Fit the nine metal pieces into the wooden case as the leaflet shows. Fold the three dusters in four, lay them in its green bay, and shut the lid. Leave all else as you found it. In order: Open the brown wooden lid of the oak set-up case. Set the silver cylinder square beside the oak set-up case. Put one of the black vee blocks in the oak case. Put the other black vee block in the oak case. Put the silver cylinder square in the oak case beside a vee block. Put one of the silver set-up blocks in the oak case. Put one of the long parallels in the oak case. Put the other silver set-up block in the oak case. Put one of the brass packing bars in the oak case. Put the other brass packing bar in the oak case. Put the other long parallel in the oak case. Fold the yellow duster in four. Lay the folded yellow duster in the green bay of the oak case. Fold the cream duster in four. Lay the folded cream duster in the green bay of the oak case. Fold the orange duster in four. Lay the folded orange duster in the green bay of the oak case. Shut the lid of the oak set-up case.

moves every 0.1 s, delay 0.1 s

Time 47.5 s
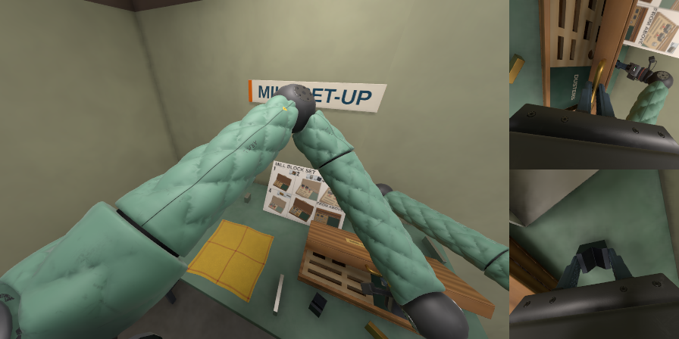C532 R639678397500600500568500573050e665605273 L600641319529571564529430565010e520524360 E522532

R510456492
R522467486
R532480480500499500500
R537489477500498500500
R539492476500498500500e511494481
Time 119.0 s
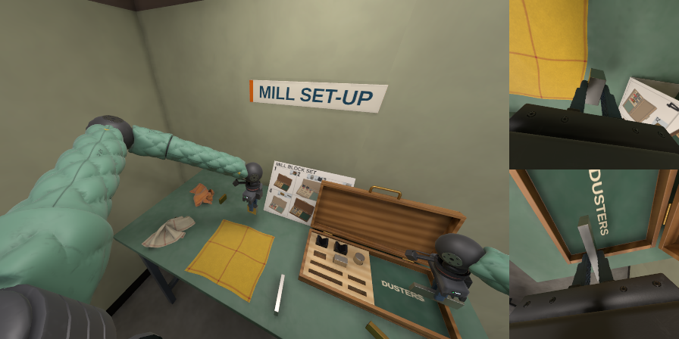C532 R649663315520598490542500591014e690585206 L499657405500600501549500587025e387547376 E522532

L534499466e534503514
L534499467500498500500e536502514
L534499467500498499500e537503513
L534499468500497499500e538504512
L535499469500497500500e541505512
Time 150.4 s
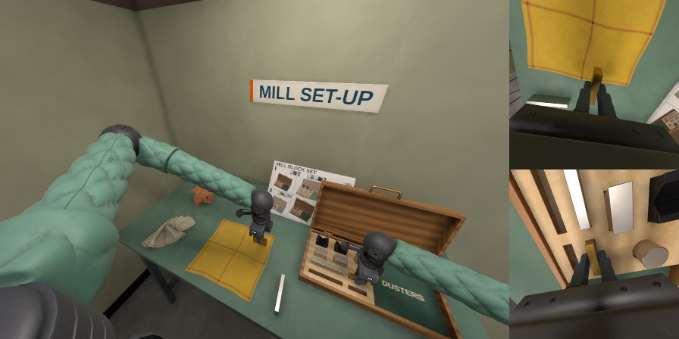C532 R600681335500600500542500591023e681603240 L506660364500600500542500591014e391555378 E522532

hold
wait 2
R500492499
R500485499
R500476500
R500469499 L500498498
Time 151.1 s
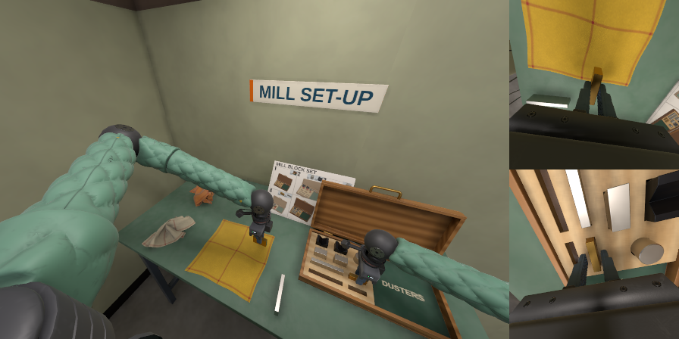C532 R600677334500600500542500591026e681602240 L506660364500600500542500591014e391555378 E522532

R506463495500501500500 L504498496
R515463489500502500500 L510498494
R527471483500503500500e512478476 L518498491e525500510
R536482478500504500500 L524498488
R539489476500504500500 L531498485
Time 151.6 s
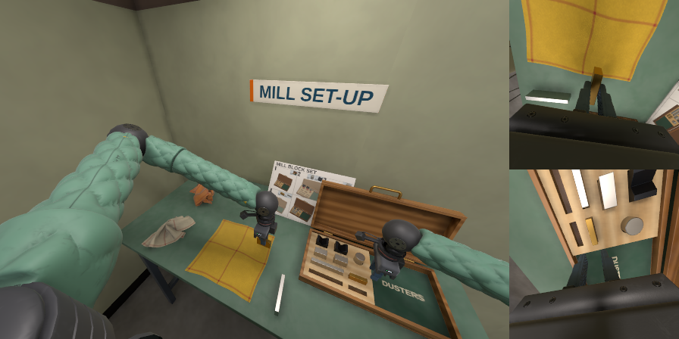C532 R608661330500600500545500590026e686594233 L511660362500600500542500591014e396555380 E522532

R541490475500504500500 L536498483
R540490476500504500500 L538498483e546506513
R540491475500504500500 L538498483e546505512
R539491475500504500500 L537498483e547504510
R537490476500504500500 L535498483e545504508
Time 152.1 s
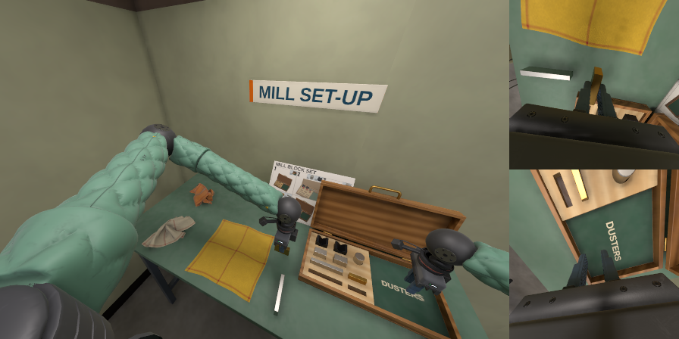C532 R629657318500600500551500586026e690584211 L530661354500600500542500591014e416557387 E522532

R538489476500504499500 L536498482
R538490476500504500500 L536498483
R539491476500504500500 L537498482500501499500
R539491476500504500500 L538498482e548507501
R534491478500503499500 L538498483e546507500
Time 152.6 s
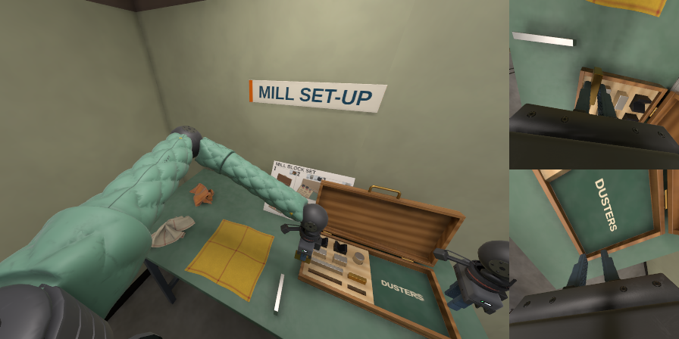C532 R649653306500600500557500582026e690573190 L549661345500600500543500591014e437559390 E522532

R529492482500503499500 L536498483e546506498
R521493487 L536498483e544508497
R514494491500502500500 L537498483e546508495
R507496495 L537498483e545507494
L537498483
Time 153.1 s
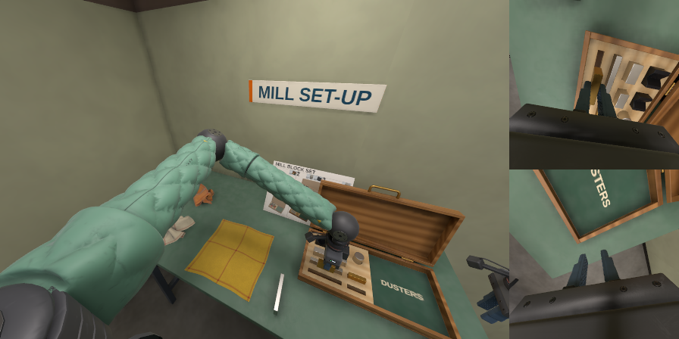C532 R661650299500600500561500580026e688567179 L568661337500600500543500590014e459562389 E522532

L536498482
L536498482
L537499483
L533503484
L525511487
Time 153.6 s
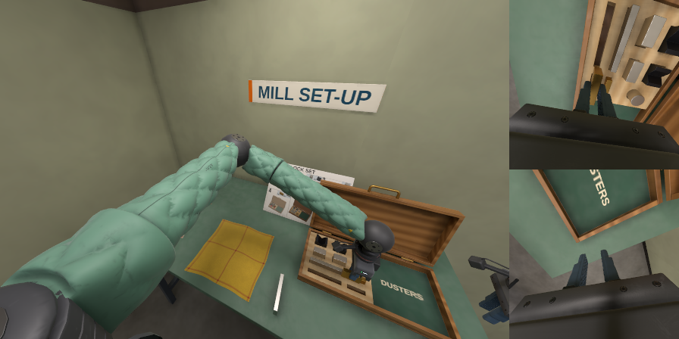C532 R661650299500600500561500580026e687566178 L588661329500600500543500590014e480565385 E522532

L514518493
L507518497
L502513498
L500506499
L499501499
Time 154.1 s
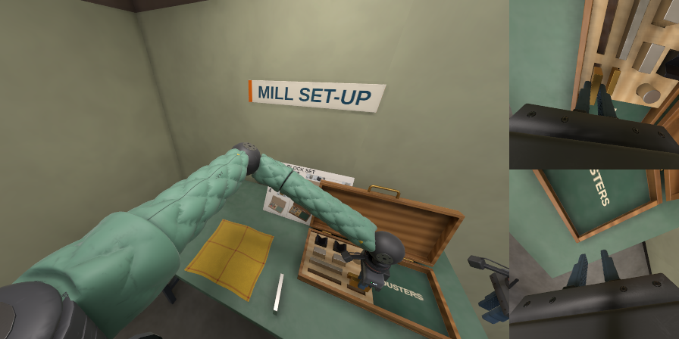C532 R661650299500600500561500580026e687566178 L594670326500600500543500590014e488571382 E522532

hold
hold
L499499499
L499501499e507502497
L499503500
L499504500
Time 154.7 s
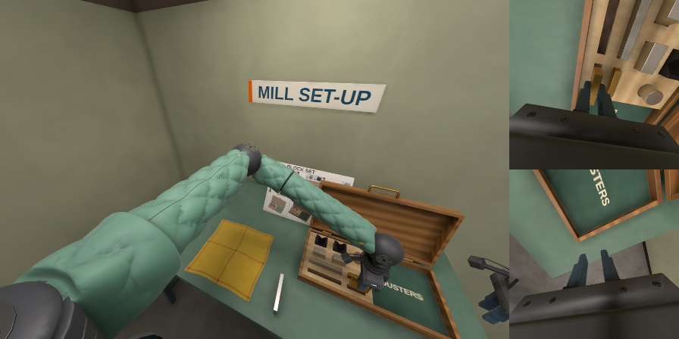C532 R661650299500600500561500580026e687567178 L594671326500600500543500590014e489572381 E522532

L498504500500499500500
L499503499
L499502500
L499501499
hold
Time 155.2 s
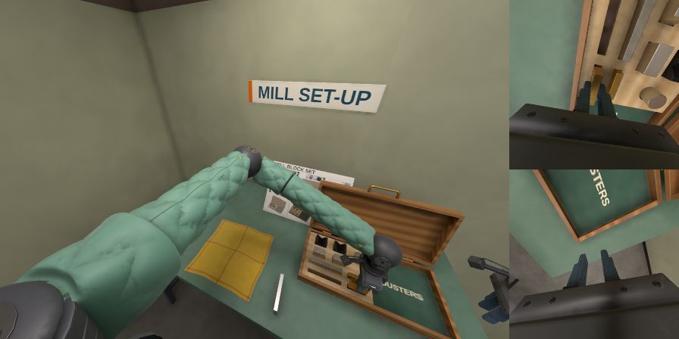C532 R661650299500600500561500580026e687566178 L594674326500600500542500591014e489573381 E522532

hold
hold
hold
L498498500
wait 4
L499499500
L499501500
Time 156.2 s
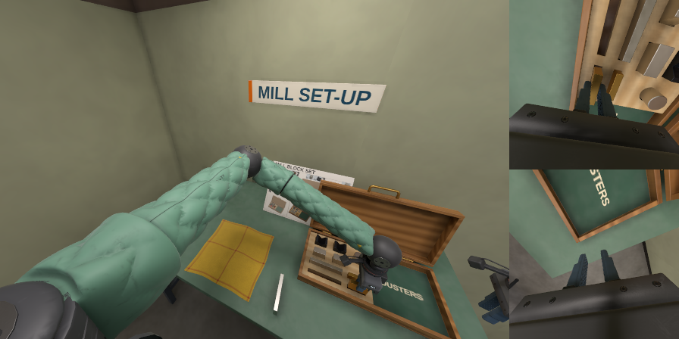C532 R661650299500600500561500580026e687566178 L594674326500600500542500591014e489574381 E522532

L498501499
L498501499
L499501499
L499501500
L499500499
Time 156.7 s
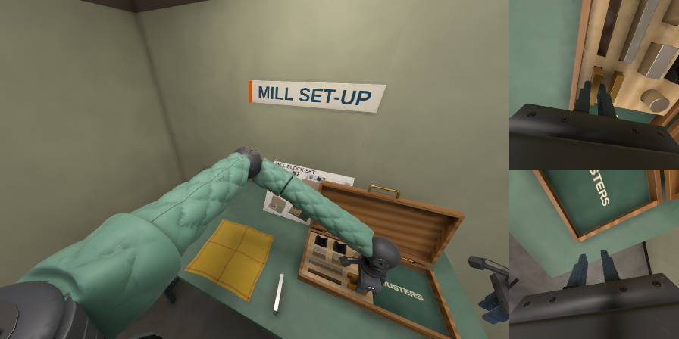C532 R661650299500600500561500580026e687566178 L594676326500600500542500591014e489575381 E522532

L498500499
L498501499
L499501500
L499501500
L499500499
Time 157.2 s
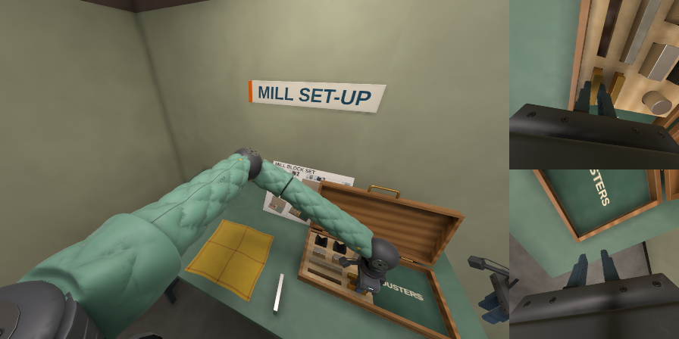C532 R661650299500600500561500580026e687566178 L594677326500600500542500591014e490576381 E522532

L498501499
L499501499
L499501499
L499500499
L498501499
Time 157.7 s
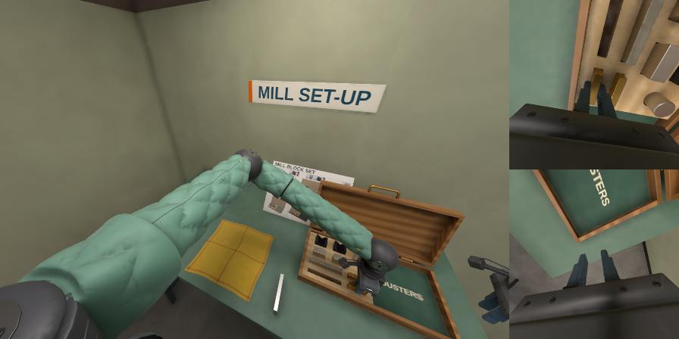C532 R661650299500600500561500580026e687566178 L594679326500600500542500591014e490577381 E522532

L498501500
L499501500
hold
L499499499
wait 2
L499498499
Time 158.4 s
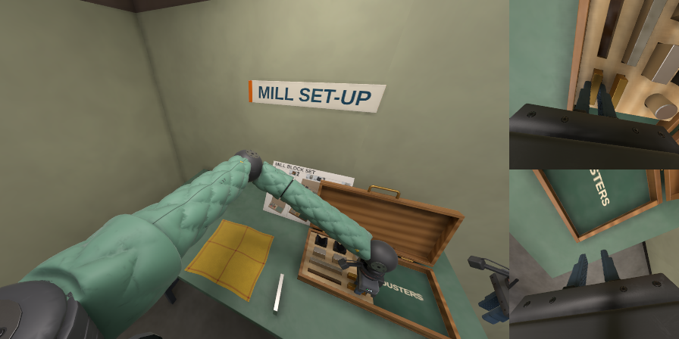C532 R661650299500600500561500580026e687566178 L594680326500600500542500591014e490577380 E522532

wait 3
L498498500500500500510
L498498500500500500506
hold
L499499499
L499499499500500500506
hold
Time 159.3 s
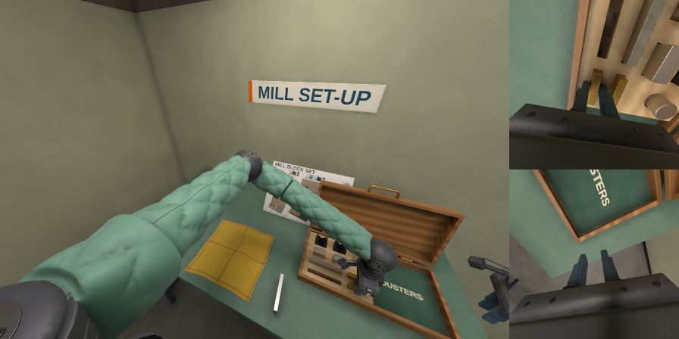C532 R661650299500600500561500580026e687566178 L594680326500600500542500591020e490577380 E522532

hold
hold
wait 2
L499493499501500499500
L499486499
L498477499
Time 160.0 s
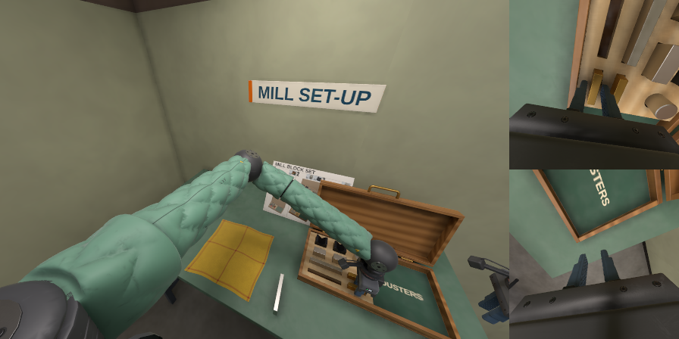C532 R661650299500600500561500580026e687566178 L594679326500600500542500591026e490577380 E522532

L497471499500501500500
L492468500500504500500
L485471499500507500503
L479479500500511500500
L475489499500514500500
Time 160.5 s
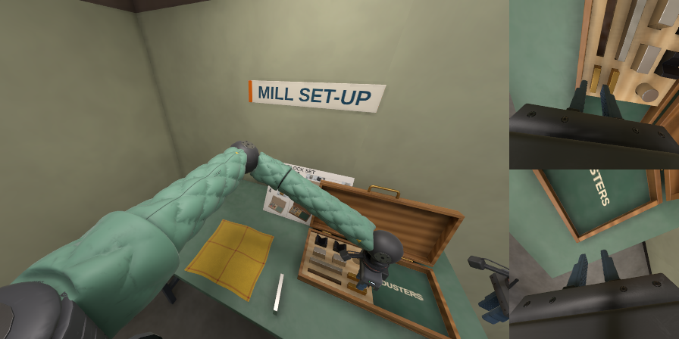C532 R661650299500600500561500580026e687566178 L592666326501600501546499589026e486569383 E522532

L473495499500516500500
L472497500500516500500
L472497499500516500500e486491504
L471497499500516500504e484493504
L471497499501516501500e484495504
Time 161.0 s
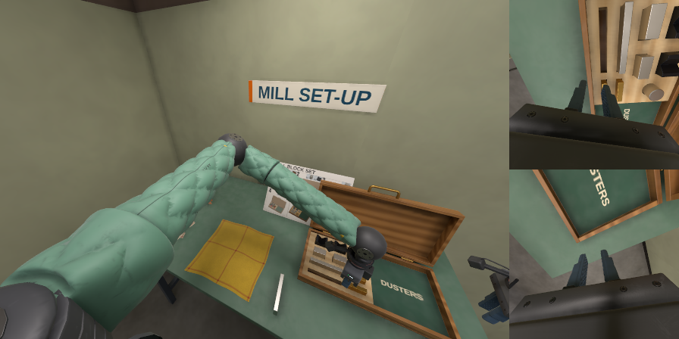C532 R661650299500600500561500580026e687566178 L579663326501600500569499573029e476563386 E522532

L470498500500516501500e482496504
L471497499500517500500e482492504
L471497499500516500500
L471497499500516500500
L471497500500516500504
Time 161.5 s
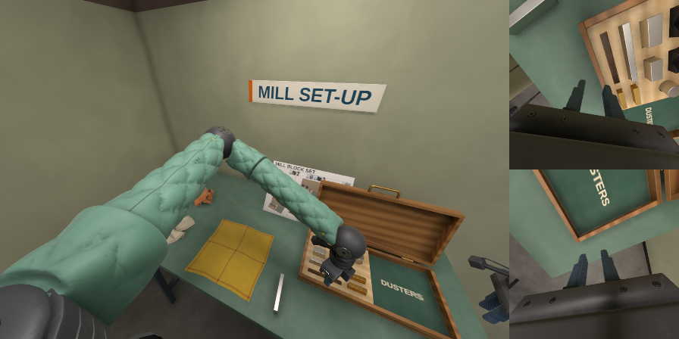C532 R661650299500600500561500580026e688566178 L564662326501600501587499550033e465559388 E522532

L470497500500517500500
L470498499500517501504
L472498499500516501500
L471497499501516500500
L471497499501516500500e482490501
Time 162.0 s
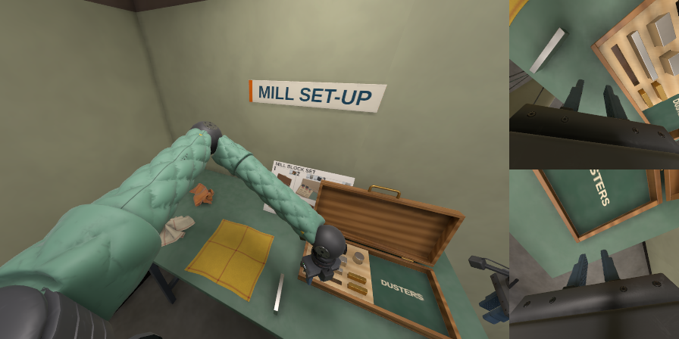C532 R661650299500600500561500580026e688566178 L550661326501600500598499522038e454555390 E522532

L471497499500516500503e483488500
L471498499500516501500e481489501
L471498499500516500500
L471499500500516500500
L472502499500516500500
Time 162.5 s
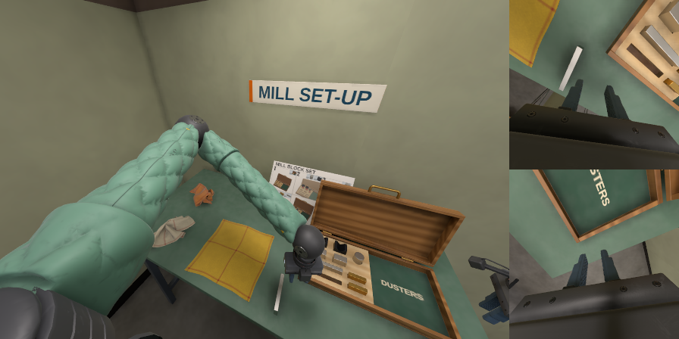C532 R662650299500600500561500580026e688566178 L536661326501600501600499493041e443550390 E522532

L475509499500514501500
L479515498500512501500
L484516499500509500500
L489512499501507500500
L493506499
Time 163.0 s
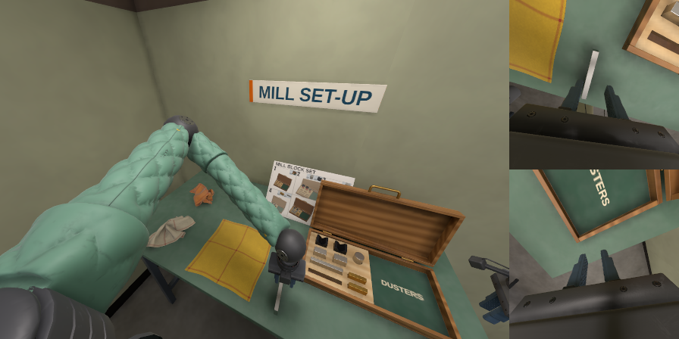C532 R662650299500600500561500580026e688566178 L525666326501600500595499470041e435551390 E522532

hold
hold
L499502499
L498505499500500500497e506503500
L498510498e506506501
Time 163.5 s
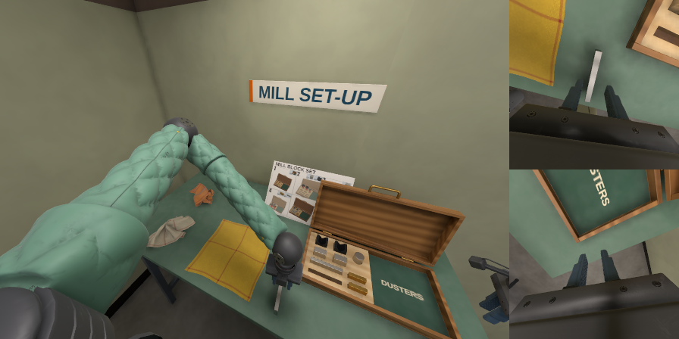C532 R662650299500600500561500580026e688566178 L524669325501600501594500467041e434552390 E522532

L498513498499499500500e504510501
L497518498e504516502
L496519498500499500496e505514501
L496520497e505518500
L498514498e499522499
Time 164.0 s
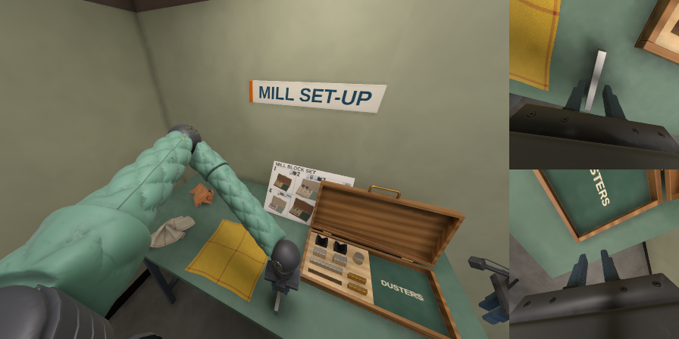C532 R662650299500600500561500580026e688566178 L523677325500600500595500468034e436557390 E522532

L498511498e497520499
L498508498e497513500
L498503499500500500500
hold
L499500499
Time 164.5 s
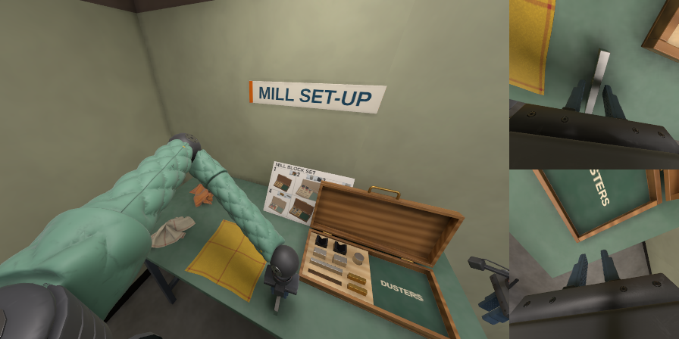C532 R662651299500600500561500580026e688567178 L522683324500600500595500468034e435566390 E522532

L499498499500500500466
hold
hold
L499499500
hold
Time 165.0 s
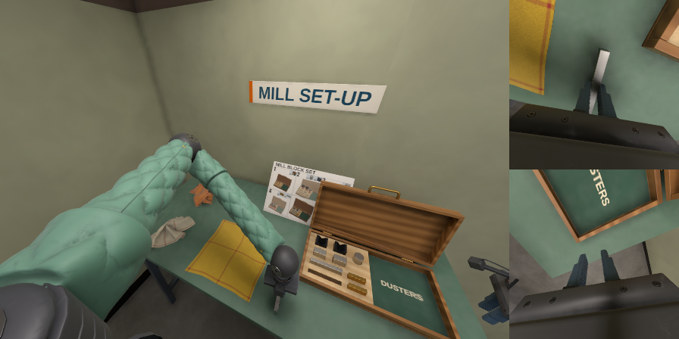C532 R662651299500600500561500580026e688567178 L522683324500600500595500468014e435566390 E522532

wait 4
L499493500500499500500
L499486499500498500500
L499476499500498499500
L499467499500497499500
Re501504506 L503459501500496500500e497473500
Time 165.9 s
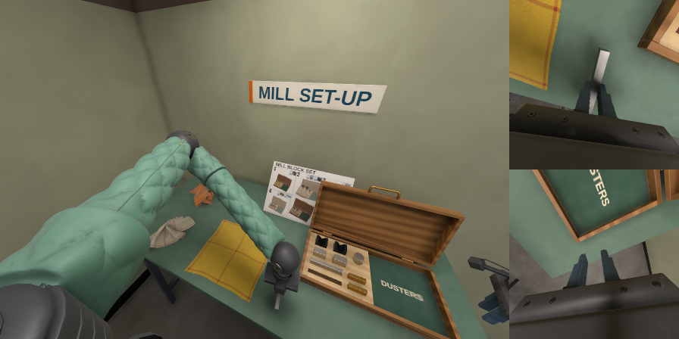C532 R662651299500600500561500580026e688567178 L522677324500600500596500471014e433563389 E522532

Re502504506 L506458502500494500500e501472500
L510468503500490500500e503481500
L511482503500487500500e506493500
L513490504500485500500
L513494504500484500500
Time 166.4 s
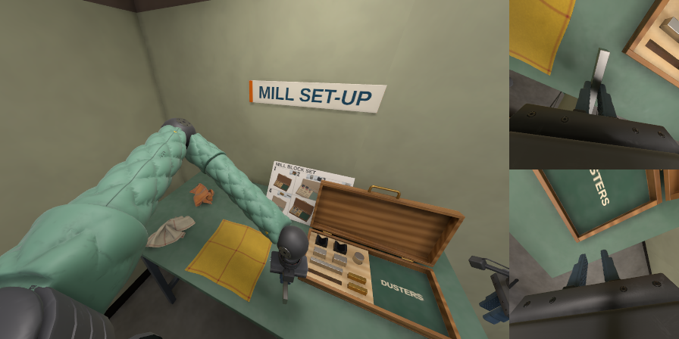C532 R662650299500600500561500580026e688566178 L527661326500600500599500487014e433552390 E522532

L515495505500484500500
L516497504500484499500
L517498504500484499500
L518498505500485500500
L518497505500485500500
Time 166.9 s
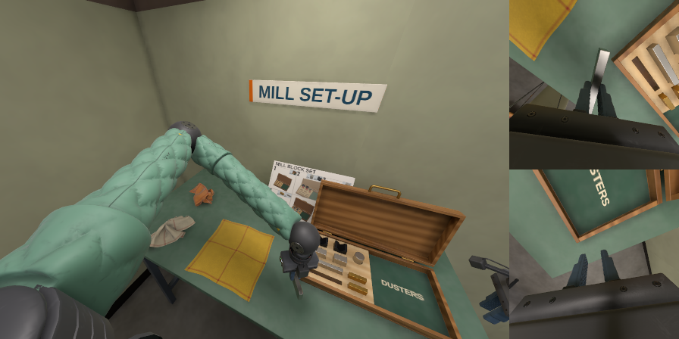C532 R662650299500600500561500580026e688566178 L536661328500600499599500516014e437555390 E522532

L518497505501484500500e516505501
L517497504500484500500e516505500
L517497505500484500500e515505500
Re501504507 L517498505500484499500e514507500
L518497505501484499500e515505500
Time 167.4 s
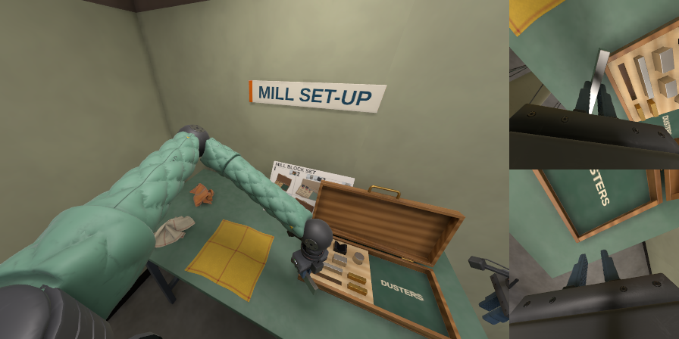C532 R662650299500600500561500580026e688566178 L546661331500600499589500546014e445559390 E522532

L518497505500484500500
L517497505500485500500
L518497505500484500500
L517497505500484500500
L517497505500484500500
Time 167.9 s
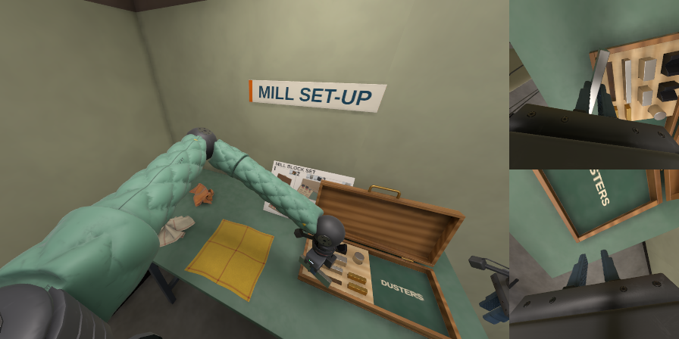C532 R662650299500600500561500580026e688566178 L555661334500600499575501567014e450561390 E522532

L518497505500484499500
L518497504500485499500
L517498505500484500500
L516499504501484500500
L513502504501486500500e515507498
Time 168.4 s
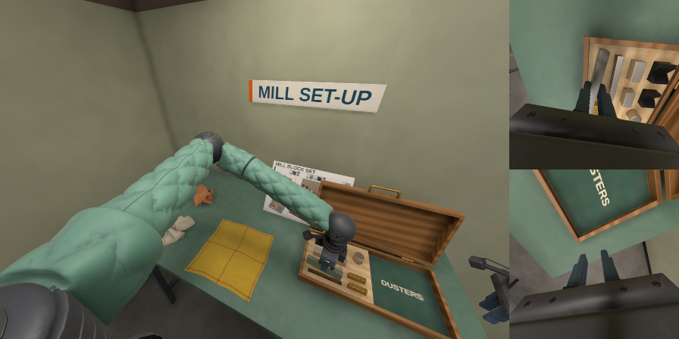C532 R661650299500600500561500580026e688566178 L565661337500600499552501585014e456564389 E522532

L509510502500491500500e513509498
L506518502500495500500
L502518500
L500513500
L498506499
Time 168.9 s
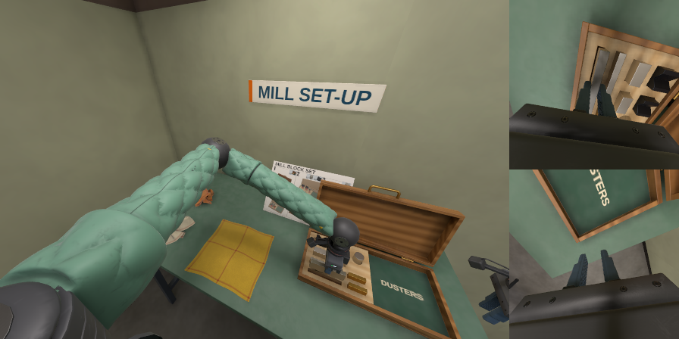C532 R661650299500600500561500580026e687566178 L569669338500600500542500591014e461569388 E522532

hold
hold
hold
L499499499
L500500499
L499502499
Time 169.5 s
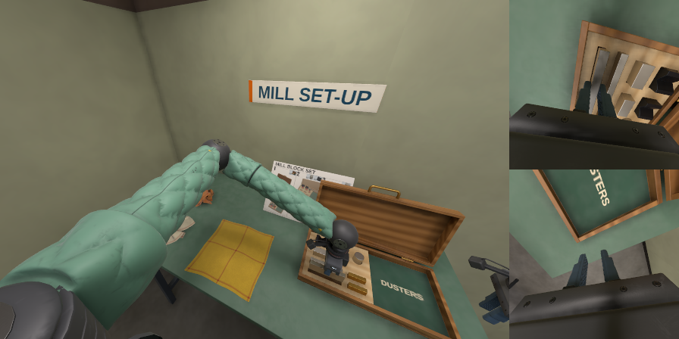C532 R661650299500600500561500580026e688566178 L569671338500600500542500591014e461571388 E522532

L499503499
L499504499
L499502499
L498501500
L498500500
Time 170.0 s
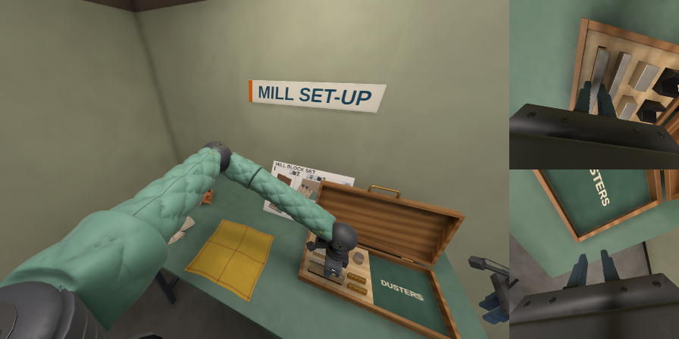C532 R661650299500600500561500580026e688566178 L569673338500600500542500591014e462573388 E522532

L499499499
L499498499
hold
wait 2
L498499500
L498500500
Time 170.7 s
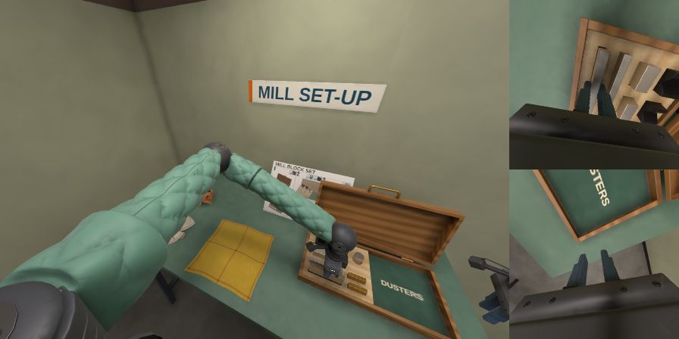C532 R661650299500600500561500580026e688566178 L569674338500600500542500591014e462573388 E522532

L498501499
L499500499
L499500499
L499500500
L499500499
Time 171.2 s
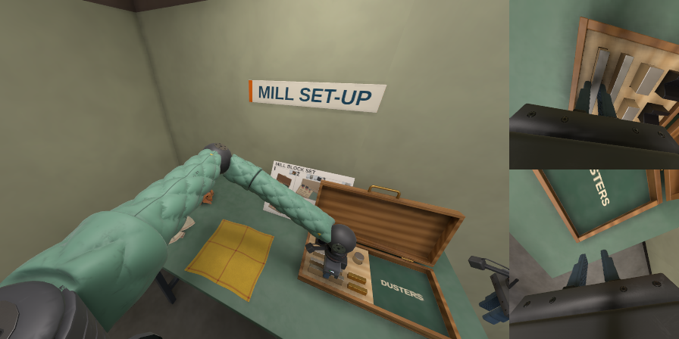C532 R661650299500600500561500580026e688566178 L569676338500600500542500591014e462574388 E522532

L499500499
L499500499
L498500500
L498500499
L498500499
